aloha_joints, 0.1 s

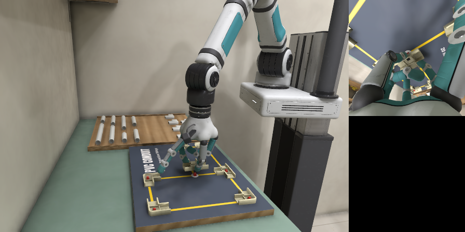R joints -50 37 103 -1 41 127, 405 412 58, 0 -1 -100, 24 -97 1, 37, tips 0 -11 147, 111 -36 130, 20 27 148, -21 27 147, 20 6 93. Torso joints 728. Base. Camera 468 1035 387, 1 -96 -28, -100 -1 3
[-0.876, 0.645, 1.789, -0.012, 0.710, 2.216, 0.24, 0.000, -0.011, 0.147, 0.111, -0.036, 0.130, 0.020, 0.027, 0.148, -0.021, 0.027, 0.147, 0.020, 0.006, 0.093, 0.728, 0.000, 0.000, 0.000]

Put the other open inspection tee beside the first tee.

[-0.877, 0.661, 1.787, -0.005, 0.693, 2.217, 0.14, 0.000, -0.004, 0.143, 0.112, -0.037, 0.129, 0.018, 0.023, 0.146, -0.017, 0.022, 0.145, 0.020, 0.006, 0.093, 0.728, 0.000, 0.000, 0.000]
